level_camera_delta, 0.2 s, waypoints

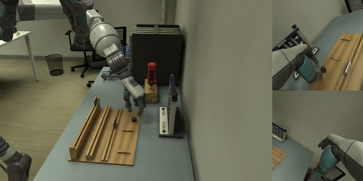R -170 94 398, 0 100 0, 100 0 -8, 119, tips 21 -14 152, 30 130 154, 6 130 155. L -7 586 885, 0 100 0, -81 0 58, 22, tips 21 -29 153, 22 -87 155, 9 -54 93. Base. Camera 1433, 0 47 88, 100 0 0

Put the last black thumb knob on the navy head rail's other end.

R500499500500500500500t500500500i500500500m500500500 L498509496500499499499t500500500i500500500m500500499 B500500500
